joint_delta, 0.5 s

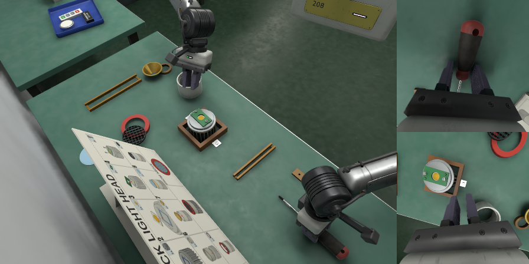R joints 101 62 -109 124 67 -65 -122, 494 -272 948, 42 7 -90, 17 -99 0, 17. L joints 84 25 -102 67 80 -81 -61, 651 210 841, 5 20 -98, 96 -27 0, 38. Torso joints 280. Base. Camera 940 120 1537, -43 -37 -82, -57 82 -7

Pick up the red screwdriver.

R500500500500501501500500 L495499500497497505500462 B500500500
